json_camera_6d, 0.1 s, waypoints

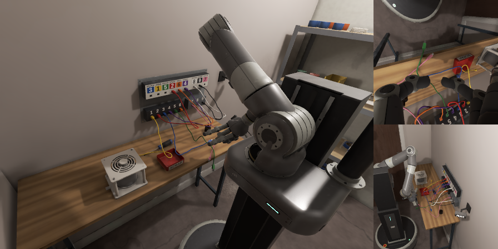R 188 94 973, -58 62 53, -74 -13 -66, 22, tips 0 -24 158, 30 125 157, 0 22 160, -30 125 157. Base. Camera 1562, 7 -83 -55
{"arm": {"position": [0.188, 0.094, 0.973], "rotation": [0.342, 0.773, -0.534, -0.743, -0.127, -0.658], "gripper": 0.022, "thumb": [0.000, -0.024, 0.158], "index": [0.030, 0.125, 0.157], "middle": [0.000, 0.022, 0.160], "ring": [-0.030, 0.125, 0.157]}, "base": [0.000, 0.000, 0.000]}

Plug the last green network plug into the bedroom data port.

{"arm": {"position": [0.212, 0.146, 0.995], "rotation": [0.341, 0.774, -0.534, -0.748, -0.120, -0.652], "gripper": 0.022, "thumb": [0.000, -0.024, 0.157], "index": [0.030, 0.125, 0.157], "middle": [0.000, 0.022, 0.160], "ring": [-0.030, 0.125, 0.156]}, "base": [0.000, 0.000, -0.001]}
